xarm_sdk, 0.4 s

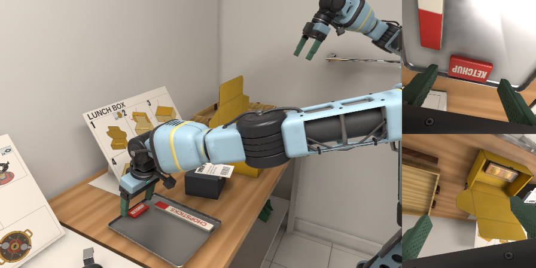R 447 -288 1237, 33 27 -90, -64 77 0, 110. L 663 442 884, 30 1 -95, -1 100 0, 84. Base. Camera 114 882 1381, 54 -75 -38, -82 -58 -2
right.set_servo_cartesian([446.9, -288.1, 1236.9, -179.9, 25.2, -140.2])
right.set_gripper_position(850)
left.set_servo_cartesian([663.4, 441.5, 884.1, 179.8, 17.7, -179.4])
left.set_gripper_position(653)
base.move(0.0, 0.0, 0.0)

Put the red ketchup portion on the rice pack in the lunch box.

right.set_servo_cartesian([446.7, -287.9, 1237.3, -179.9, 25.2, -140.2])
left.set_servo_cartesian([663.3, 441.5, 873.5, 179.8, 17.7, -179.4])
base.move(0.0, -0.1, 0.0)
